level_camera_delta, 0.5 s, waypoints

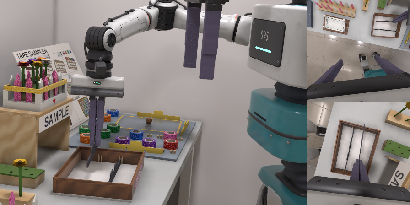R -126 366 1174, 0 100 -7, -100 0 0, 2. L 91 121 897, 0 100 0, -14 0 99, 128. Camera 458, 1 21 98, 100 -6 0

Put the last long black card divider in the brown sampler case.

R499505487499511500498 L500500500500500500500
